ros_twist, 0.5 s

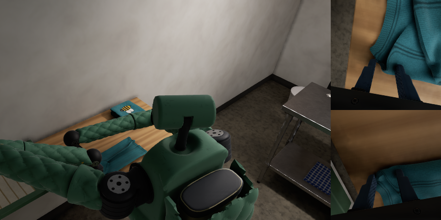R 631 167 840, -7 -1 -100, 17 -98 0, 36. L 493 144 840, 7 2 -100, 18 -98 0, 36. Camera -486 617 2153, 59 -55 -59, -60 -79 13

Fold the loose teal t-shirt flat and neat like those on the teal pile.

right_twist: {linear: {x: 0.000, y: 0.000, z: -0.008}, angular: {x: 0.00, y: 0.00, z: 0.00}}
right_gripper: {position: 0.036}
left_twist: {linear: {x: 0.000, y: 0.000, z: -0.007}, angular: {x: 0.00, y: 0.00, z: 0.00}}
left_gripper: {position: 0.036}
